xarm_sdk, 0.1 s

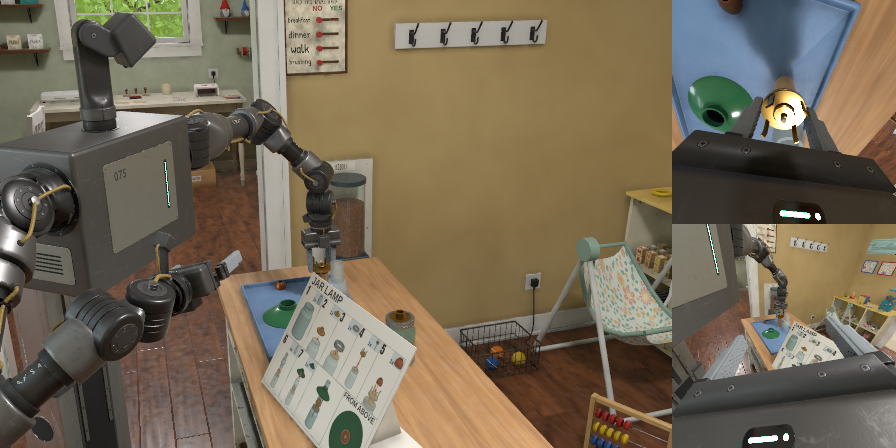R 315 -87 1241, -11 99 -7, 94 13 31, 110. L 214 718 893, 1 -1 -100, 80 60 0, 58. Camera 909 -1031 1712, -33 88 -34, 94 34 -1
right.set_servo_cartesian([314.6, -86.7, 1240.9, 102.7, -71.4, 174.4])
right.set_gripper_position(850)
left.set_servo_cartesian([214.3, 717.6, 893.4, 180.0, 0.5, 126.8])
left.set_gripper_position(445)

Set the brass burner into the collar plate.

right.set_servo_cartesian([314.6, -86.7, 1240.9, 102.6, -71.4, 174.5])
left.set_servo_cartesian([214.2, 717.7, 893.2, 180.0, 0.5, 126.8])
left.set_gripper_position(363)
